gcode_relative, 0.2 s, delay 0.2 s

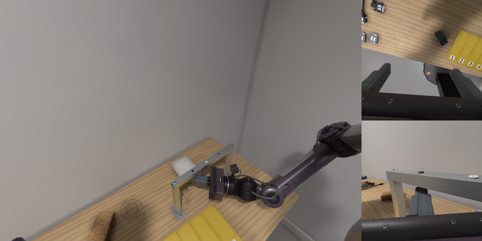R 503 -109 146, 84 53 9, 53 -85 0, 0. L 424 320 344, 0 0 -100, 0 -100 0, 110. Base. Camera 245 194 671, 59 -60 -55, -73 -68 -4

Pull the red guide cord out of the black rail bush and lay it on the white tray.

G4 P0
